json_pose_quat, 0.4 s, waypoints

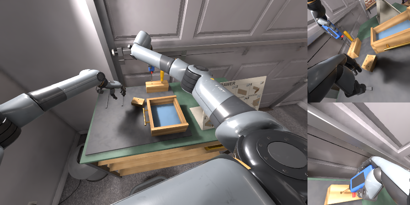R 795 -231 253, 0 -3 -100, 76 -64 3, 34, tips 0 22 121, 25 67 124, 6 78 124, -14 68 121. L 674 30 135, 1 -1 -100, -36 93 -1, 36, tips 17 -20 123, 26 -73 125, 6 -73 124, -15 -73 121. Base. Camera 125 -26 633, 62 -22 -75, -33 -94 0
{"right": {"position": [0.795, -0.231, 0.253], "rotation": [0.017, 0.907, 0.421, -0.005], "gripper": 0.034, "thumb": [0.000, 0.022, 0.121], "index": [0.025, 0.067, 0.124], "middle": [0.006, 0.078, 0.124], "ring": [-0.014, 0.068, 0.121]}, "left": {"position": [0.674, 0.030, 0.135], "rotation": [0.005, -0.184, 0.983, -0.006], "gripper": 0.036, "thumb": [0.017, -0.020, 0.123], "index": [0.026, -0.073, 0.125], "middle": [0.006, -0.073, 0.124], "ring": [-0.015, -0.073, 0.121]}, "base": [0.000, 0.000, 0.000]}

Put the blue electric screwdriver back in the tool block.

{"right": {"position": [0.795, -0.233, 0.248], "rotation": [0.014, 0.907, 0.421, -0.002], "gripper": 0.019, "thumb": [0.015, 0.067, 0.103], "index": [0.023, 0.044, 0.115], "middle": [0.006, 0.063, 0.120], "ring": [-0.014, 0.063, 0.120]}, "left": {"position": [0.674, 0.030, 0.136], "thumb": [0.016, -0.020, 0.123], "index": [0.026, -0.074, 0.125], "middle": [0.006, -0.074, 0.124]}}
